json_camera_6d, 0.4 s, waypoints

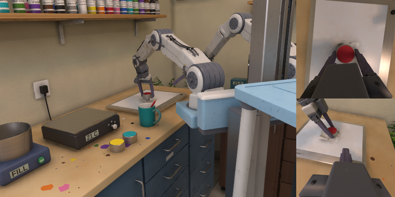R 159 -92 1508, -67 54 51, 43 -27 86, 0. L -3 -23 1519, 18 80 58, 93 6 -37, 58. Camera 450, -5 -96 -28
{"right": {"position": [0.159, -0.092, 1.508], "rotation": [-0.603, -0.796, 0.052, 0.434, -0.273, 0.858], "gripper": 0.000}, "left": {"position": [-0.003, -0.023, 1.519], "rotation": [0.329, -0.602, 0.728, 0.927, 0.060, -0.370], "gripper": 0.058}}

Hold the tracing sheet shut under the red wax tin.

{"right": {"position": [0.159, -0.092, 1.508], "rotation": [-0.604, -0.795, 0.052, 0.434, -0.273, 0.858], "gripper": 0.001}, "left": {"position": [-0.004, -0.023, 1.519], "rotation": [0.329, -0.601, 0.728, 0.927, 0.060, -0.369], "gripper": 0.080}}
